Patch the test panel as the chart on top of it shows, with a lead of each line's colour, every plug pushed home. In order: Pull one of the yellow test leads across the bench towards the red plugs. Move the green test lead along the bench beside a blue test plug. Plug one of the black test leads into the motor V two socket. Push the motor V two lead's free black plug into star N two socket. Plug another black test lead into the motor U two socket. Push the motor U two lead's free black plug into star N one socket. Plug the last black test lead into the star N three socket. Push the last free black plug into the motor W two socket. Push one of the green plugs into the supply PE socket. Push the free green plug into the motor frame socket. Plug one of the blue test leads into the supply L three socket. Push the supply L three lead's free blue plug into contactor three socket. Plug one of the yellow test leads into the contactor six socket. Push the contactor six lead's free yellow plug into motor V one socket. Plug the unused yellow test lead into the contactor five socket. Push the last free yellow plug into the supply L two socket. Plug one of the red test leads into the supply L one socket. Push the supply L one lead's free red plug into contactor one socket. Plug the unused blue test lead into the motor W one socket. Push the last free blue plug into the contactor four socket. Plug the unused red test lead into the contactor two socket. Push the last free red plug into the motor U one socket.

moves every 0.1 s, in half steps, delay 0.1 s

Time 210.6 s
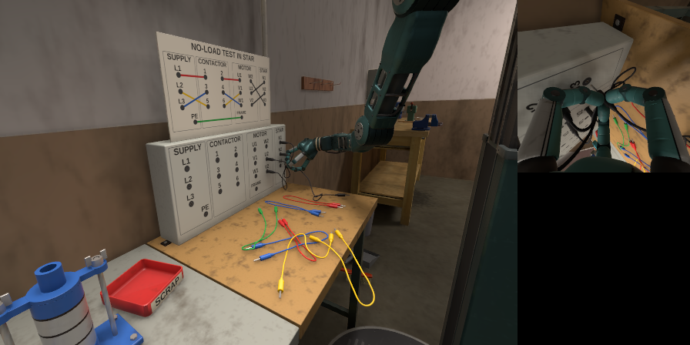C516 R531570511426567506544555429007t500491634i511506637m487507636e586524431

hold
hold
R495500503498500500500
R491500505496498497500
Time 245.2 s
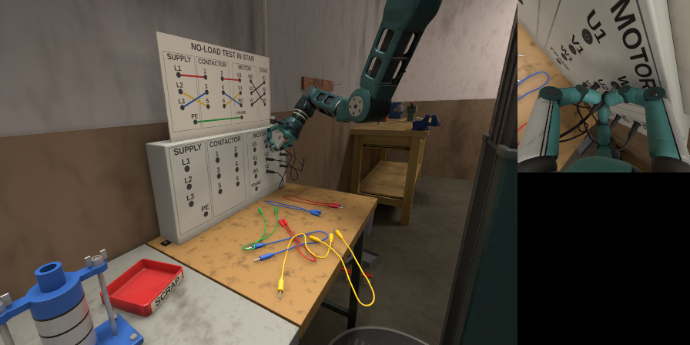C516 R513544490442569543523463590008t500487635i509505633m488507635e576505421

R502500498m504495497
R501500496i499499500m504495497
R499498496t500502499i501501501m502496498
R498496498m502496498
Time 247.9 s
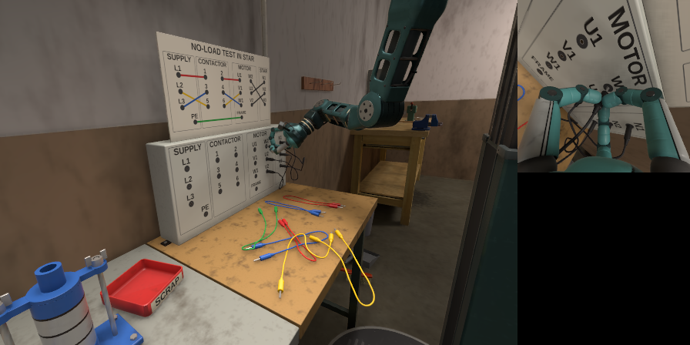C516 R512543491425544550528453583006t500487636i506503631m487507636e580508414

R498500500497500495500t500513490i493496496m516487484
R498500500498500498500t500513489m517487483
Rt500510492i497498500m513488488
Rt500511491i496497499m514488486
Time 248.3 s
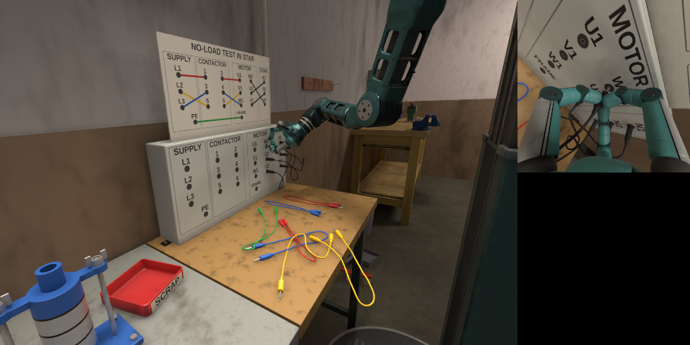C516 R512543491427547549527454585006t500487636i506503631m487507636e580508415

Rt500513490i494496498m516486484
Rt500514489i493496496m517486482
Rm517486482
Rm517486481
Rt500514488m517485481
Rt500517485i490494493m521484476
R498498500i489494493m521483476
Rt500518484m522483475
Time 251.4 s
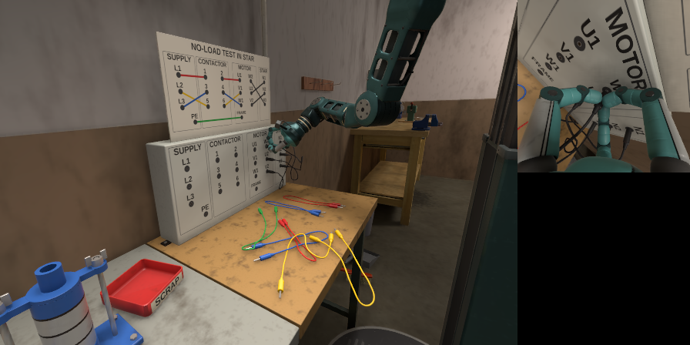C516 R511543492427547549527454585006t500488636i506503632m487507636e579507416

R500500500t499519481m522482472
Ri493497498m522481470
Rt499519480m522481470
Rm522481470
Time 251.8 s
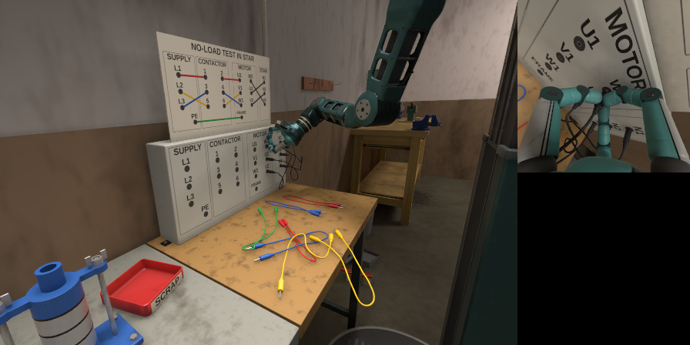C516 R511543492427547549527454585006t500488636i507504633m487507636e579507416

Rt500512489i496498499m516488484
R498502502t500502498i499499500m503497498
R496502501t500499500i501500500m499500500
Rt500498500m499501500
Rt500498500i503501500m498501500
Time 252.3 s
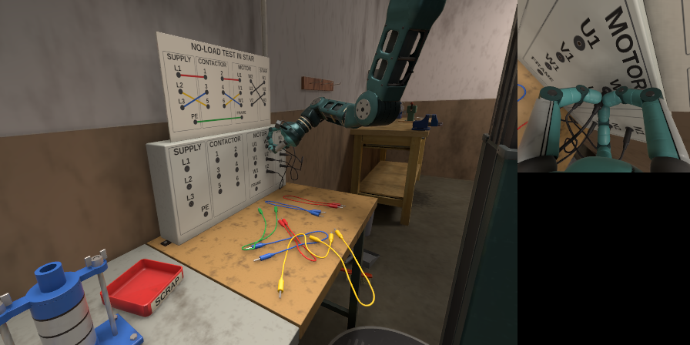C516 R511543492427547549527454585007t500487636i506504633m487508636e579507416

Rt500497500i503502500m498501500
R500500500t500496500i504502501m496502500
hold
Ri504502501m499501500
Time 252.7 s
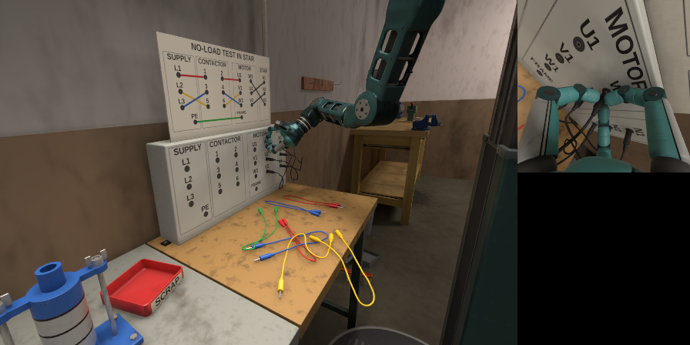C516 R510543492427547549527454585015t500483636i510506633m484510636e579507416

Ri504502502m501499500
Ri504502502
R502502498502502502500i503502502
R509504495503502506500
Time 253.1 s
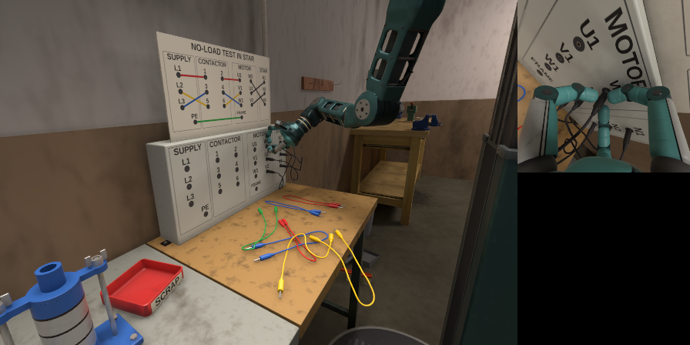C516 R510543492427547549527454585018t500482636i514508635m484510636e579507416

R518506488506506513500
R524508485508506517500t500504501i497498501m503498501
R522508485508506517500t500505501m504498501
R516504490507506511500t500505500i496498500m504498500
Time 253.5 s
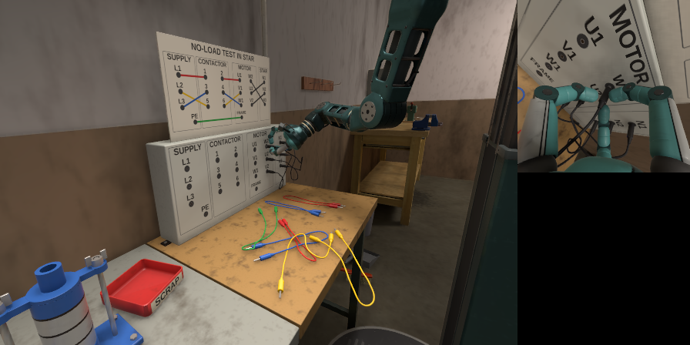C516 R513544490425540553533453582018t500482636i515509636m484509636e582509411

R507502495503504505500t500505500i496497500m505497500
Rt500505500i496497500m505497500
Rt500504500i496498500
Rt500505500i495497500m505497500
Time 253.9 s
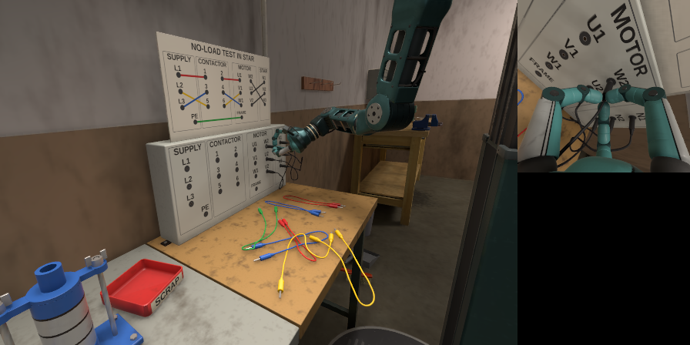C516 R515544489424534556538453580006t500489637i510506637m490506637e583510407

R495500503t500505500i495497500m505497500
R491500507t500505499
R484500512t500501499i495497499m501499499
R480500515i497498499
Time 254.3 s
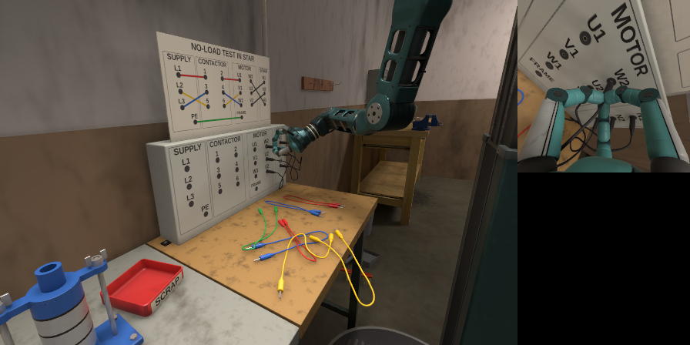C516 R515544489424534556538453580000t500492638i506504638m492505638e583510408

R475500519t500507494i492495493m510494492
R475502521t500515489i485491486m518489484
R473502521t500520484i478487477m525486475
R477504517500500500500
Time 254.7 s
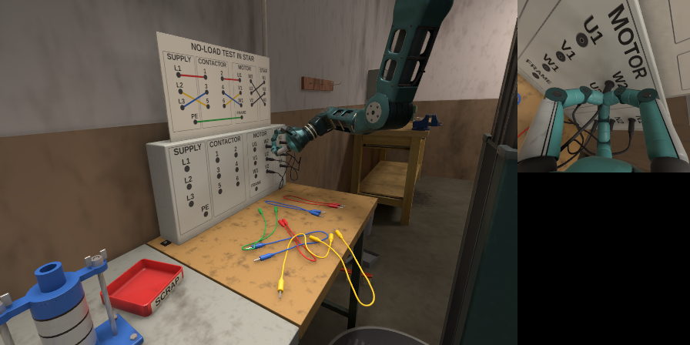C516 R513544490424534556538453580000t500492636i505503635m493504636e582509410

Rt500518486m523487477
hold
hold
R493504509
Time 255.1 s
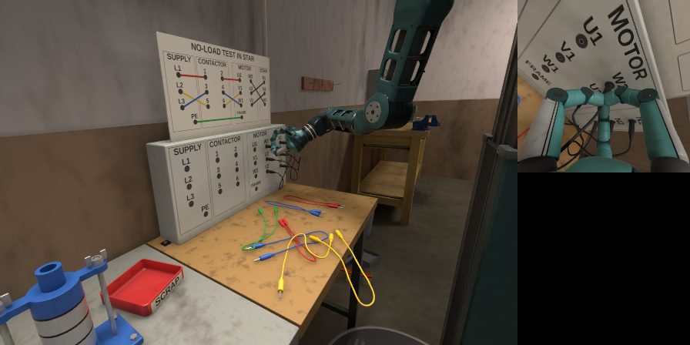C516 R513544490424534556538453580000t500494635i505503635m494503635e582509410

R504504501t500517487i478487479m522487478
R506504497t500510491i485491486m515491485
R509502495t500497498i500500496m501500496
R509500493t500487501i511506500m490506500
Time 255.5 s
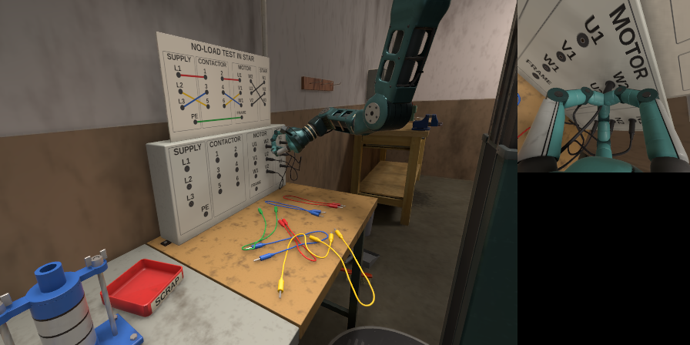C516 R513544490424534556538453580000t500494635i505503635m494503636e583510408

R509500493t500485502i513508501m487507501
R511502491t500486501m488507501
R511498493t500495501i506503502m494503501
R514490490t500501500
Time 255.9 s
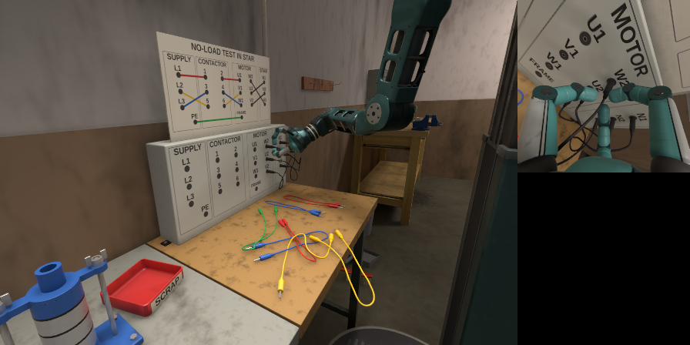C516 R515544489424534556538453580023t500479637i516509636m483510636e583510407

R518480484498498498500t500502500m501499500
R525470481493498491500
R529462478486500482500
R532458476481500475500
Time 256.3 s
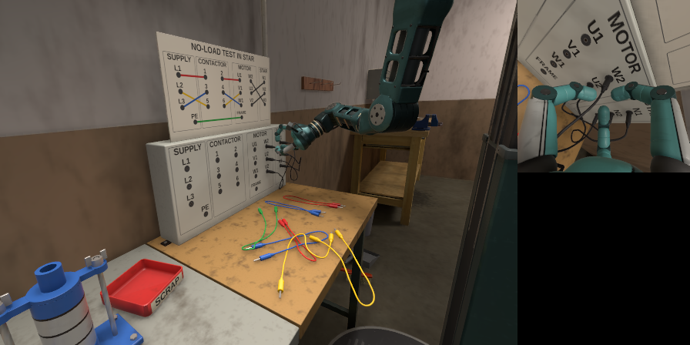C516 R519541486425537554536454581025t500479637i518510637m482510636e584510404

R534460476479500473500
R533460478481500473500
R529462478483500475500
R518476486488500484500
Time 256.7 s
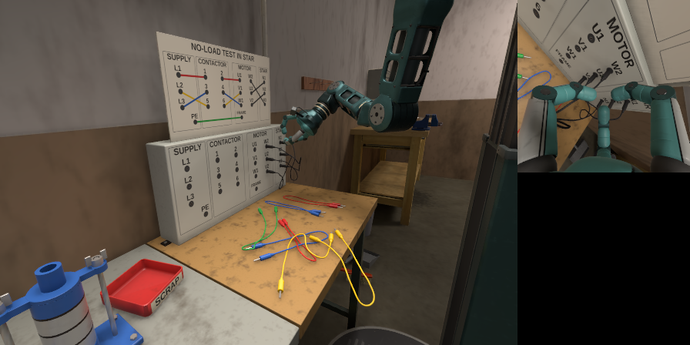C516 R527532480435559548527460587025t500479636i518510637m482510636e584510407

R507492495
hold
hold
hold
R502496482502512502500
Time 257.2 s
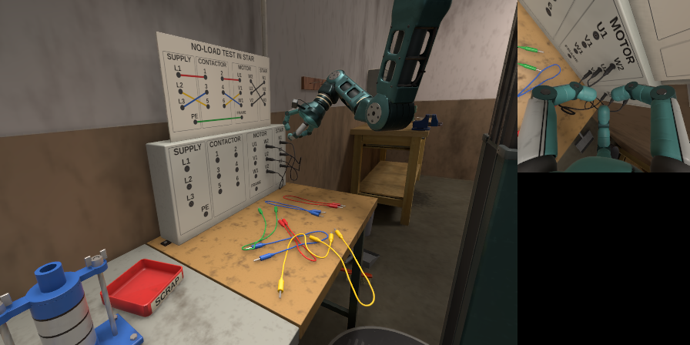C516 R529530479438564545525462589025t500479636i518510637m482510636e584510408

R501496462502524502500
R484522439495528493500
R462550426486526484500
R446574424484528484500
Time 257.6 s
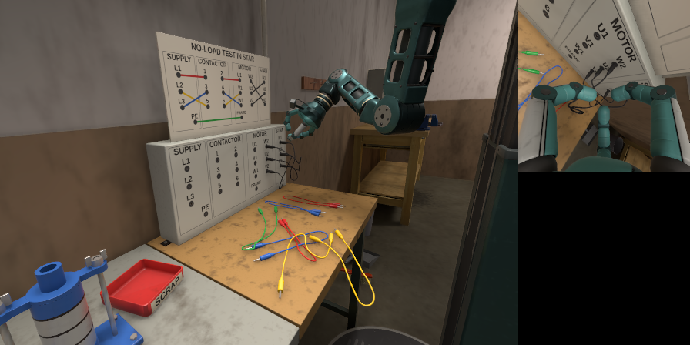C516 R528531472445565552536462585025t500479636i518510637m482510636e585511398

R443584430486532488500
R442588436487534492500
R442590438487532494500
R444592440487532494500
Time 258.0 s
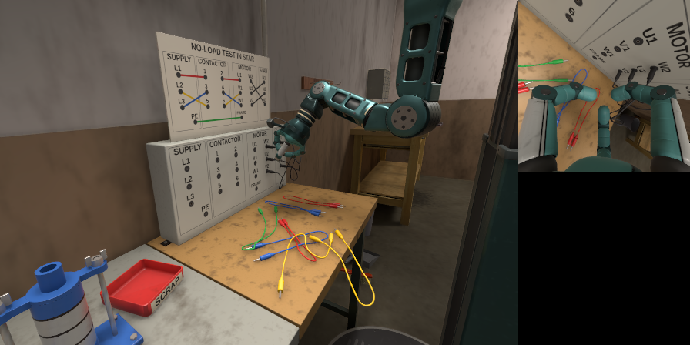C516 R517548458464575555551466579025t500479636i518510637m482510636e589512390

R443596442487532494500
R445598448486532496500
R450600455486528496500
R466588469488522498500
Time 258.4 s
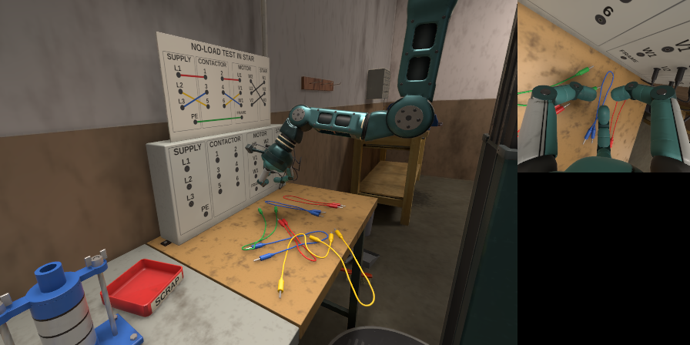C516 R505570445482582554569471566025t500479636i518510637m482510636e584512393

R480566481492514499500
R493536491
R496512497
hold
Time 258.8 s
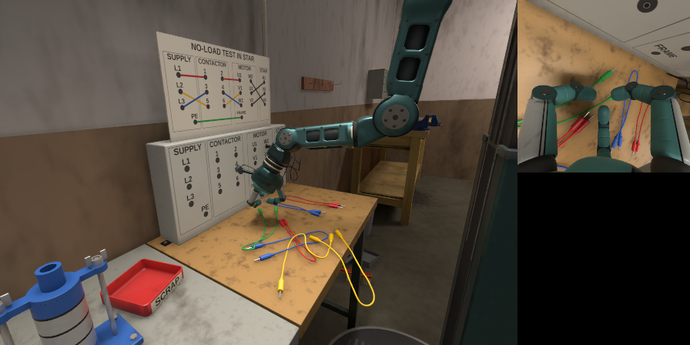C516 R502581441488584552574473561025t500479636i518510637m482510636e580511395

hold
hold
R496512516500502500500
R492524529
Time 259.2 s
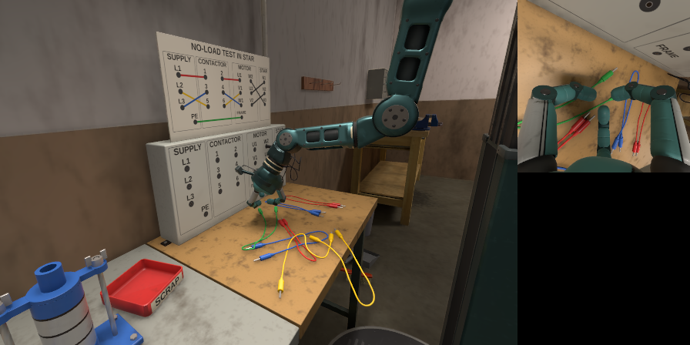C516 R502581441487585552574473562025t500479636i518510637m482510636e580511395

R491530537500504500500
R491530537
R489530537500504500500
R489528535
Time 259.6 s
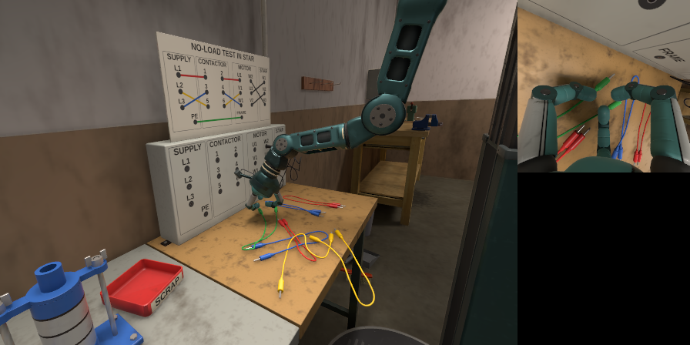C516 R500587448489584552575473560025t500479636i518510637m482510636e574510398

R493528525
R498528514
R499524504
R500518500t500503500i497499500m502499500
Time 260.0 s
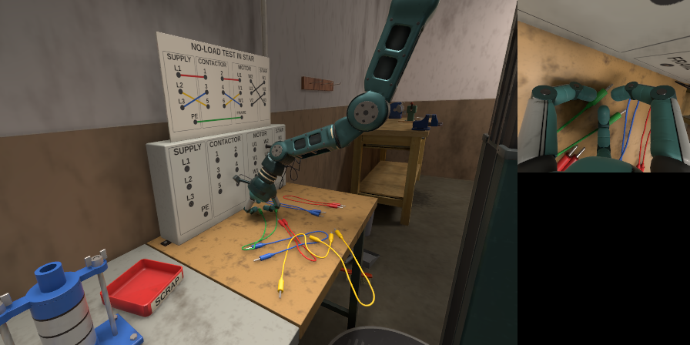C516 R498593453489585552576473559025t500479636i518510637m482510636e568508403

R500514500t500505500i496497500m504498500
R500512500
Rt500504500i495497500m504498500
Rt500504500i495497500m504498501
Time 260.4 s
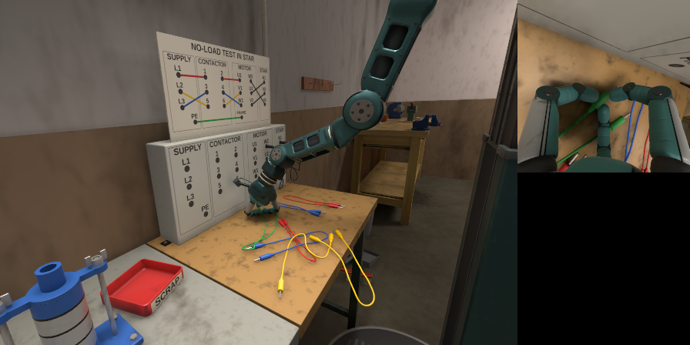C516 R498595453489584552576473559016t500484636i514508637m485508636e566508404

Rt500504500
Rt500499500m499500500
Rt500501498i498499498m502499498
Rt500502497i496498497m504498496
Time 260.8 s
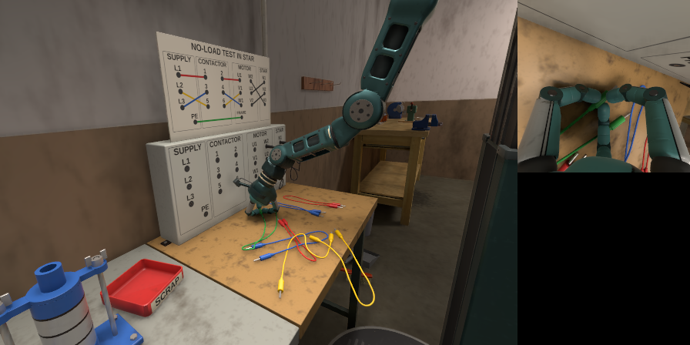C516 R498595453490585552576473559011t500486637i511507637m487508637e566508404

Rt500503498
hold
R500504498t500504498m505497497
R500498498i498499500m506496497
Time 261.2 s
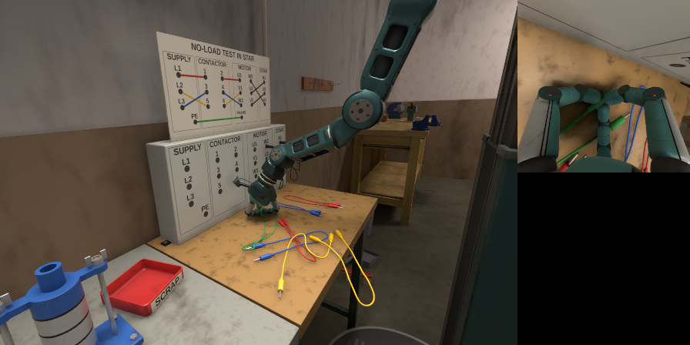C516 R498596453490585552576473559010t500486636i509505634m487508635e566508404

R500490500t500505497m506496496
R500480500
R500470498t500503498i501501502m504497496
R499456494500498500500m504496496
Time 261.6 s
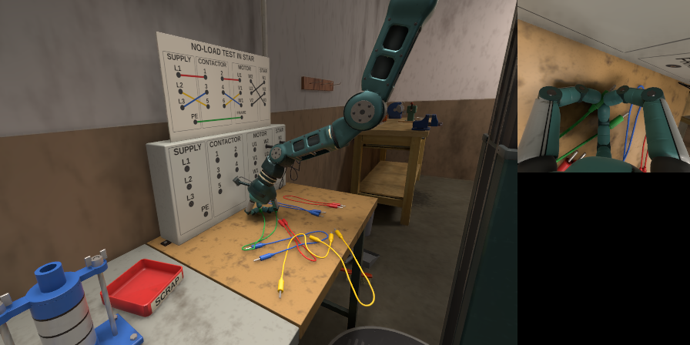C516 R498594453489585552576473559008t500486636i508504634m487507636e567508403

R492444485502494502500m504496496
R477436461504480503500i500500501m505496496
R461436434506466501500t500504497i499499500m506495495
R447450416508458501500i498499499m506495495
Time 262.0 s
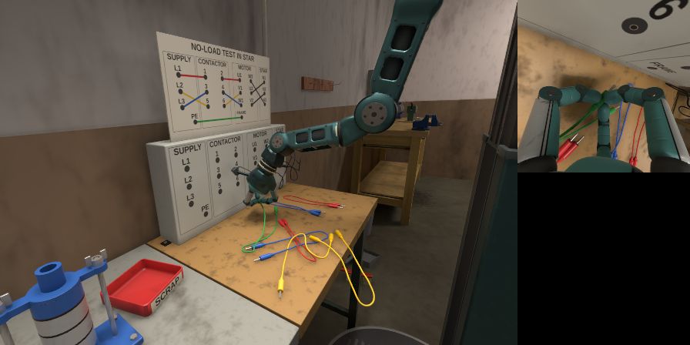C516 R495581448483584552570473566009t500486636i509505635m487507636e573510398

R440470407508454503500m506494494
R436484406507452505500m506494494
R430492410507452507500m506494494
R424502419505452507500m506494495
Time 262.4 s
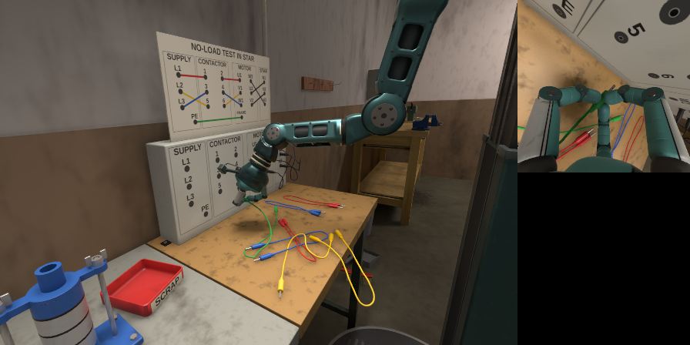C516 R484575431467580550550470581009t500486636i509505635m487507636e573510396

R420510433505454507500i498499500m506494495
R426514464503464505500m506494494
R443514490502478502500t500505496i499499500m506494494
R469508504m506494494
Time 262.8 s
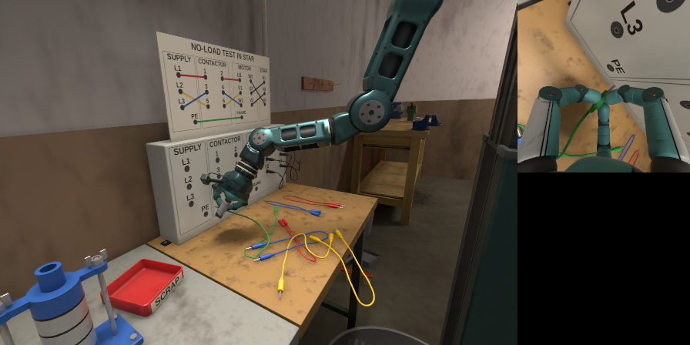C516 R468577417450577540524467591009t500486636i509505635m487507636e563508396

Rt500504497i500500501m506494495
Rt500503498i501500501m504495496
Rm505495495
Rm505495495
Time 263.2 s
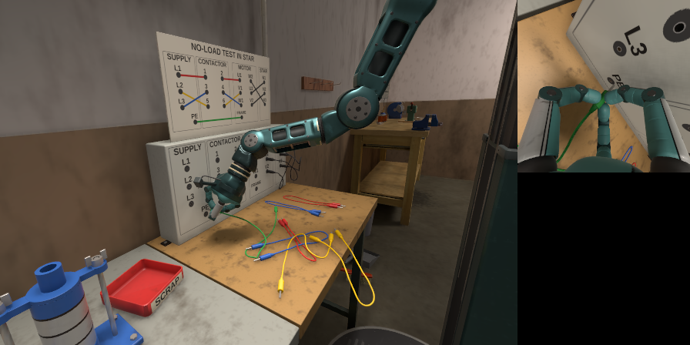C516 R464578418448576539521468592009t500486636i509505636m487507636e558506398

R500502500t500503497m505495495
R498510500m505495495e500510500
R500524500m505495495e500524500
R500530500500498500500m504495496e500532500
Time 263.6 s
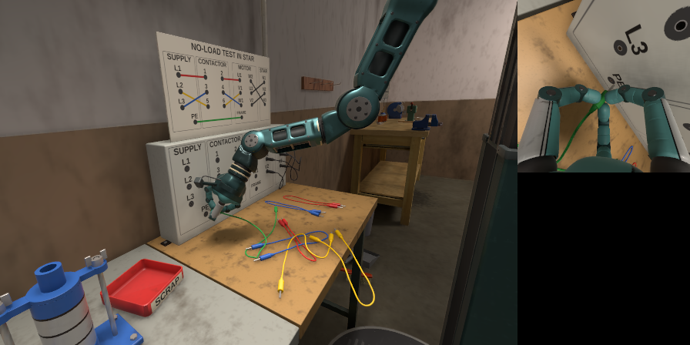C516 R464579418448576539521468592010t500486636i510506636m487507636e558507398

R500524500m504495496e502528500
Rm504495496
Rm504495496
R500500500m504495496
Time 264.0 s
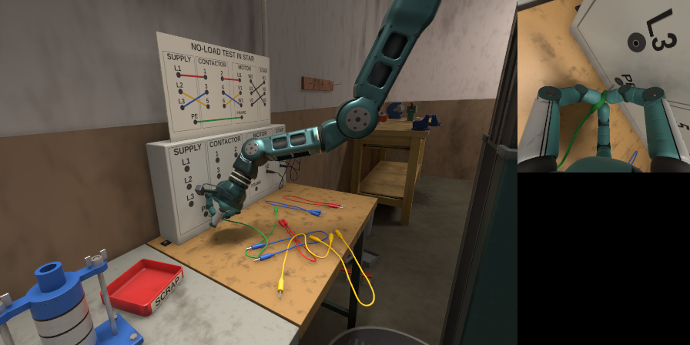C516 R464583418448576538520468592010t500486635i510506636m487507636e558512398

Rt500503498m504495496
Rm504495496
Rm504495496
Rm504495496
Rm504495496
Rm504495496
Rm504495496
Rm504495496
Rm504495496
Rm504495496
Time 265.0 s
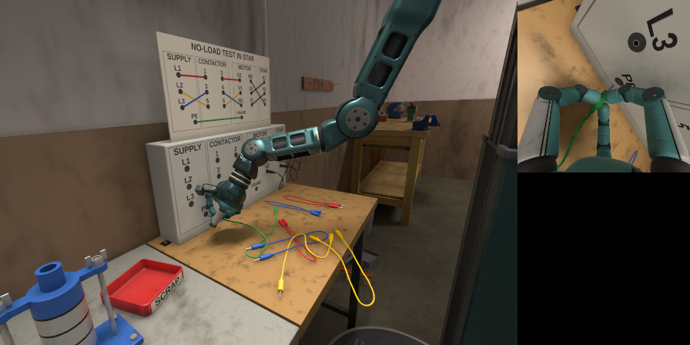C516 R464583418448576538520468592010t500486635i510506636m487507636e558512398

Rm504495496
R497500504503502506500m504495496
R495500507506504515500m504495496
R495500505m504495496
R495500503m504495496
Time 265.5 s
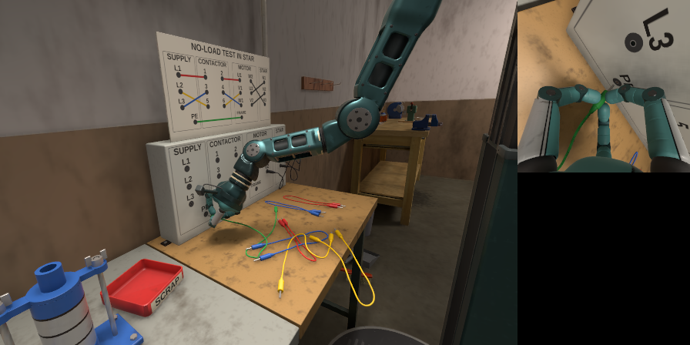C516 R463583418445573540523467592010t500486635i510506636m487507636e559512397

R494498503500500502500m504495496
R495500505m504495496
R495500503m504495496
R495500503m504495496
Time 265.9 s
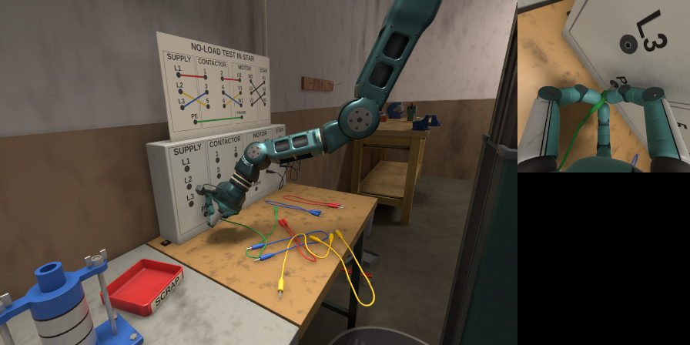C516 R462583419443572541524467591010t500486635i510506636m487507636e559512398

Rm504495496
Rm504495496
Rm504495496
Rm504495496
Rm504495496
Rm504495496
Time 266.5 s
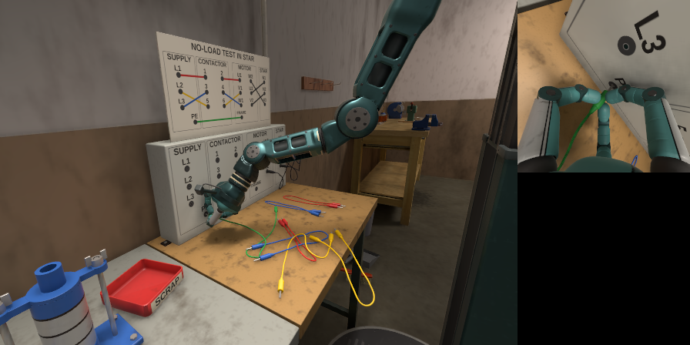C516 R461583420443572541524467591010t500486635i510506636m488507636e558512398

Rt500504498i499499499m505495496
R500500500500504498500t500507496i494496495m509492492
R498500500500506498500t500510494i490493492m512490489
R496500499505504509500m512490489
R498500500513502520500i494496497m512490488
R502500500519500527500t500510492i498498501m513489487
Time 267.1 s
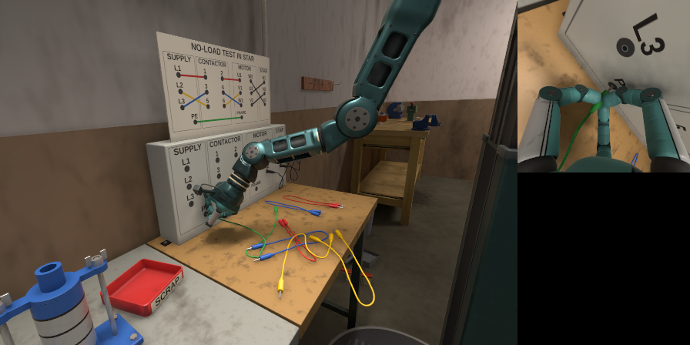C516 R461583420444570543527466590006t500487636i505503631m488507636e558512397

R502498500520500529500i500500503m513489487
R502498500521500527500i501500504m513488486
R500498500517500525500i501500504m513488486
R498498500507500511500m513488486
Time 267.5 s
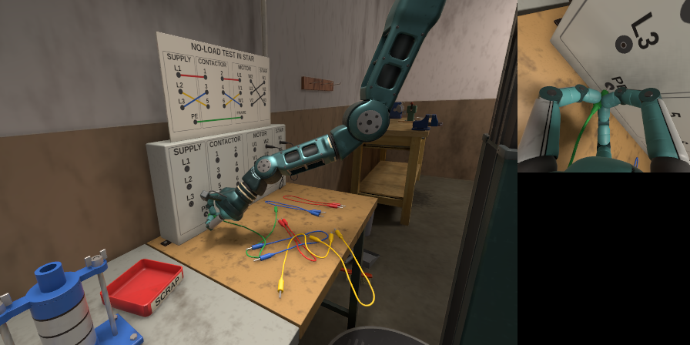C516 R461583420432552552534460585006t500486636i505503631m487507636e563514395

R500498502497500495500i498498500m513488486
R500498502495500491500t499511490i496497498m514487485
Rt499513489i494496497m516486483
Ri495497497m515486483
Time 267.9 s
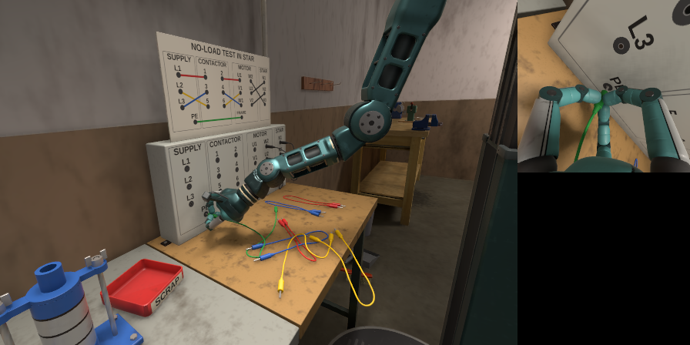C516 R461582420431550552535459585007t500487636i507504634m488507636e564514395

Rt499511491i498498500m513487486
Rm513487485
Rt499511491i498499500m513487485
Rt499512490i497498499m515486484
R500502500t499514489i495497498m516485482
Rt499514488m517485481
R498502500t499514488m517485481
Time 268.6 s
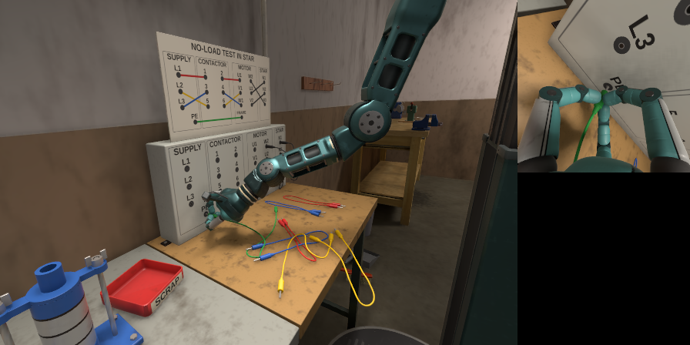C516 R461582420431550552535459585007t500487636i507504634m488507636e564514395

R498502502t499514488m517485481
Rt499514488i496497499m517485481
R495502503t499516486i493496497m519484478
R495502505t499517484i491495495m521483475
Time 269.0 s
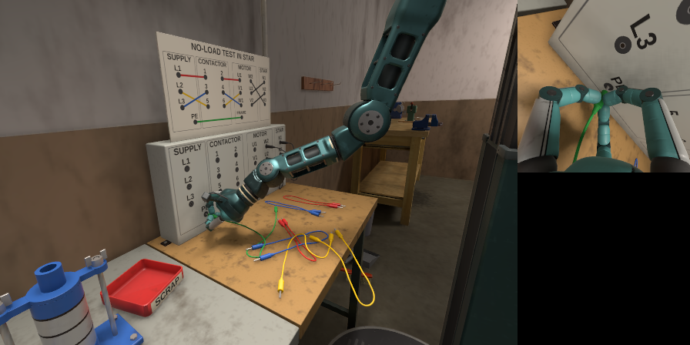C516 R461582420431550552535459585007t500487636i507504634m488507636e563514395

R495502505t499519482i489493493m522482472
R493500507t499519482m523482471
R491500507t499519482i490494494m523482471
R491498507t499518483i490494495m523482471
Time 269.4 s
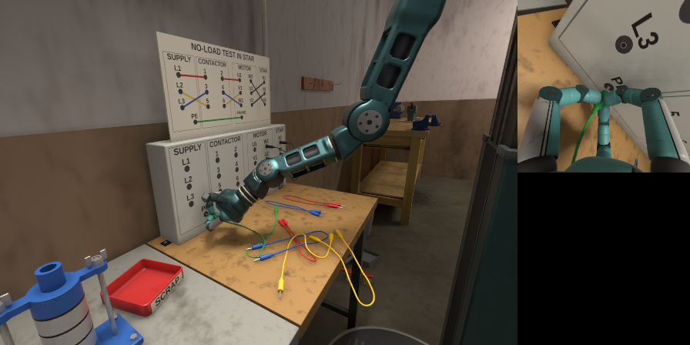C516 R461583420431550552534459585007t500487636i507504634m488507636e562513395

R491500507t499518483m523482471
R493500505t499519482m523482471
Rt499519481m523482470
Rt499519482i491494496m523482471
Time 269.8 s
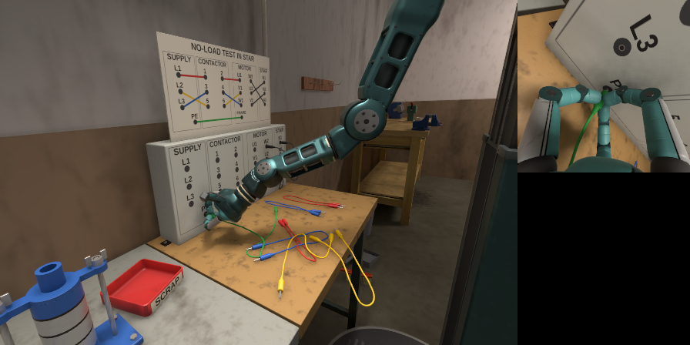C516 R460583421431550552535459585007t500487636i507504634m488507636e561513396

Rt499518482m523482470
Rt499518482m523481470
Rt499519482i491495496m523481470
R500500500t499519482i491495497m523481471
Rt499519482i492495497m522481470
Rt499519481m522481470
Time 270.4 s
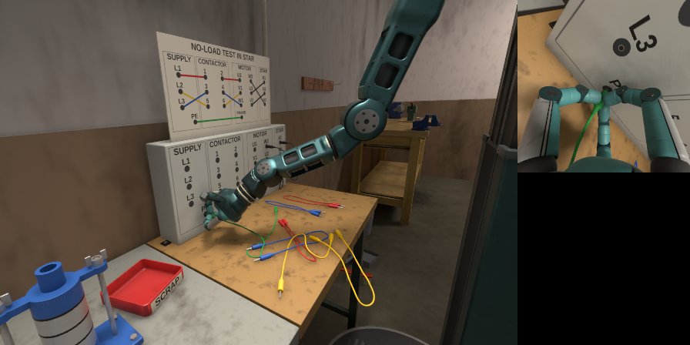C516 R460582421431550552535459585007t500487636i507504634m488507636e561513395

Rt499519481m522481470
R500502502t499517484i493496498m523484473
Rt500509493i497498499m511491489
R498502502t500499500i499500500m501500500
Ri501500500m499500500
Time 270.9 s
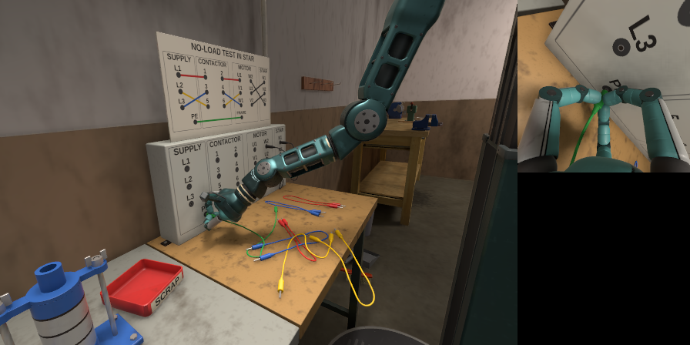C516 R460582421431550552535459585007t500487636i507504634m488507636e561513395

R498500502t500498500i502501500m498501500
Rt500498500i503502501m498501500
Rt500496500i504502501m496502500
Rt500496500i503502500
